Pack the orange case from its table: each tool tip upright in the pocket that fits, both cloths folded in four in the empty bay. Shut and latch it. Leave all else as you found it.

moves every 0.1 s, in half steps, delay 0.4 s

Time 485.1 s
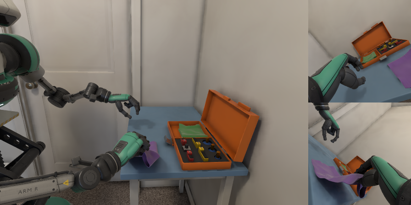C518 R496576374558558557525420555000t514536626i525549625m506549627r490541560l478540554e398544286 L478574440553585500416553486025t515473624i524434626m507433625r490460566l479461560e366570486

hold
R498492502498502500500
R496484504494502500500
R494472508490502501500
R495462510486504501500
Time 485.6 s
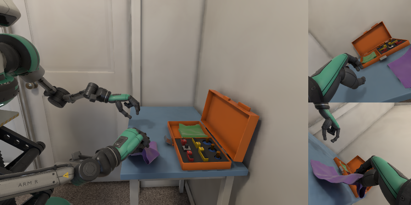C518 R496575375558559556525422557000t514536626i525549625m506549627r490541560l478540554e399543285 L478574440553585500416553486025t515473624i524434626m507433625r490460566l479461560e366570486

R493454512484506499500
R493450514484506499500
R493450514482504501500
R493452514482504501500
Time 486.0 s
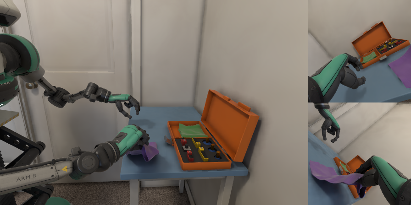C518 R495572376559562553526424560000t514536626i525549625m506549627r490541560l478540554e399541284 L478574440553585500416553486025t515473624i524434626m507433625r490460566l479461560e366570486

R493452512484506501500
R491454511484506501500t501510497
R490454507484504501500
R492456502486504501500t501511497
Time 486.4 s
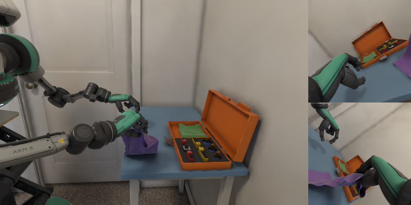C518 R494562378561567542528432568000t514536626i525549625m506549627r490541560l478540554e401532282 L478574440553585500416553486025t515473624i524434626m507433625r490460566l479461560e366570486

R492458498488504501500t502512497i498495498m500494497r500500499l501501499
R490462497488504501500t501510497i498496498m500495497
R490462497488504501500l501500500
R490460497488502503500i498496499r500500501
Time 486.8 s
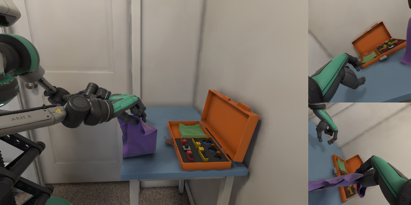C518 R492552380562572531532441574000t514536626i525548625m506549627r490541560l478540554e404522281 L478574440553585500416553486025t515473624i524434626m507433625r490460566l479461560e366570486

R492460494490502501500
R492462492492502500500
R491462489
R491462487
